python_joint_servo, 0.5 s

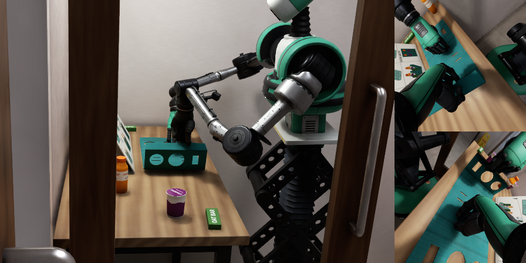R joints 34 65 -51 104 95 -64 -71, 377 -236 19, 2 -8 -100, -7 99 -8, 15, tips 15 32 124, 21 62 126, 4 62 125, -12 62 122, -28 64 109. L joints 43 16 -55 105 50 -99 -20, 362 -19 91, -5 37 -93, -7 92 38, 0, tips 17 -39 102, 19 -57 109, 6 -45 63, -10 -43 56, -22 -42 51. Torso joints 298. Base. Camera 465 1772 699, -7 -95 -29, -100 5 6
right.servo_j([0.589, 1.138, -0.899, 1.819, 1.654, -1.109, -1.245])
right.gripper.move(0.015)
right.move_thumb(0.015, 0.032, 0.124)
right.move_index(0.021, 0.062, 0.126)
right.move_middle(0.004, 0.062, 0.125)
right.move_ring(-0.012, 0.062, 0.122)
right.move_little(-0.028, 0.064, 0.109)
left.servo_j([0.746, 0.271, -0.953, 1.834, 0.866, -1.725, -0.349])
left.gripper.move(0.000)
left.move_thumb(0.017, -0.039, 0.102)
left.move_index(0.019, -0.057, 0.109)
left.move_middle(0.006, -0.045, 0.063)
left.move_ring(-0.010, -0.043, 0.056)
left.move_little(-0.022, -0.042, 0.051)
torso.move(0.298)
base.move(0.000, 0.000, 0.000)

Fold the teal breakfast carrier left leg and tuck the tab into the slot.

right.servo_j([0.582, 1.126, -0.911, 1.808, 1.634, -1.097, -1.246])
right.gripper.move(0.027)
right.move_index(0.021, 0.085, 0.128)
right.move_middle(0.004, 0.061, 0.126)
right.move_little(-0.027, 0.064, 0.109)
left.servo_j([0.748, 0.265, -0.956, 1.825, 0.867, -1.726, -0.348])
left.move_thumb(0.020, -0.051, 0.099)
left.move_index(0.022, -0.042, 0.097)
left.move_ring(-0.010, -0.044, 0.055)
left.move_little(-0.021, -0.041, 0.051)
